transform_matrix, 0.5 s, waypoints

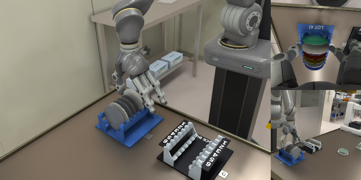R 501 -185 115, 0 0 -100, 2 100 0, 92, tips 0 -60 176, 30 111 168, 0 55 178, -30 111 168. Camera 1040 309 605, -63 -56 -54, -64 77 -6
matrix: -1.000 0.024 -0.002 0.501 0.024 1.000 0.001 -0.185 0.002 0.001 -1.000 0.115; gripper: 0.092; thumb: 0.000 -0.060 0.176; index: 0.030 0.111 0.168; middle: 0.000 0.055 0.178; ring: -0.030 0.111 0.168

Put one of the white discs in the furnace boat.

matrix: -1.000 0.025 -0.002 0.501 0.025 1.000 0.001 -0.182 0.003 0.001 -1.000 0.166; gripper: 0.077; thumb: 0.000 -0.056 0.176; index: 0.030 0.110 0.168; middle: 0.000 0.051 0.178; ring: -0.030 0.110 0.168
